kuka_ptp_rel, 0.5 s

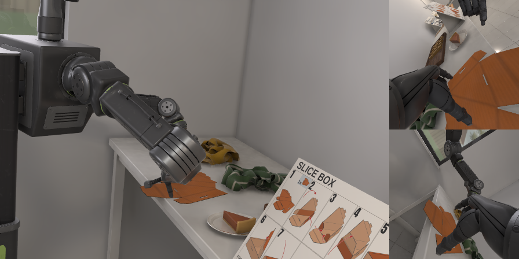R joints 7 74 -50 127 52 2 -20, 380 -152 940, 47 36 -81, 31 79 53, 61, tips 13 -11 103, 13 89 104, 6 37 63, -8 34 56, -18 33 50. L joints 59 17 -69 74 79 -57 -45, 555 -39 937, 14 -3 -99, -3 100 -3, 61, tips 13 11 103, 13 -89 104, 6 -37 63, -9 -33 55, -18 -33 51. Torso joints 801. Base. Camera -618 -1321 1469, 66 71 -23, 74 -66 10

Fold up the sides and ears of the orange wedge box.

R: PTP_REL {A1 0.11, A2 0.02, A3 -0.15, A4 -0.04, A5 -0.01, A6 0.07, A7 0.02}
R: GRIP(61.1)
L: PTP_REL {A1 1.02, A2 0.04, A3 -1.49, A4 -0.18, A5 0.68, A6 0.68, A7 0.12}
L: GRIP(61.1)
